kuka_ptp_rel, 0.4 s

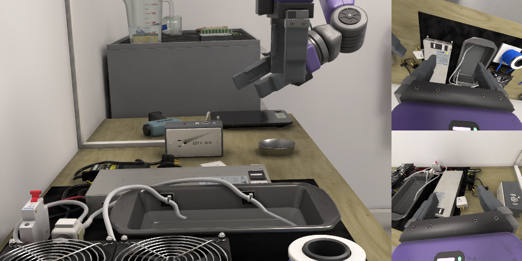R joints 5 71 29 115 11 -66 128, 544 81 933, 86 30 -41, 32 -95 0, 94. L joints 6 37 -6 90 -22 50 6, 510 282 986, 3 2 -100, -4 100 1, 93. Torso joints 277. Camera 631 1047 1085, 2 -97 -24, -100 -1 -3

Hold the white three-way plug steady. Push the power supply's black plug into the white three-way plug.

R: PTP_REL {A1 -0.05, A2 0.02, A3 0.03, A4 0.01, A5 0.07, A6 -0.10, A7 -0.03}
R: GRIP(47.1)
L: PTP_REL {A1 -10.80, A2 7.86, A3 -5.57, A4 -6.65, A5 -2.22, A6 -4.85, A7 20.40}
L: GRIP(60.3)
